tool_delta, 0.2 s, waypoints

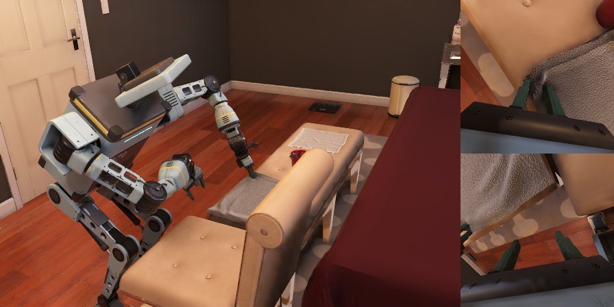R -187 1004 1760, 25 91 33, -66 41 -63, 71. L 76 1048 1999, 37 92 10, 30 -1 -95, 30. Camera 1546, -2 42 91, 100 4 0

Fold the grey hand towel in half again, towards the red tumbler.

R500500500500500500500 L497498498500500500501
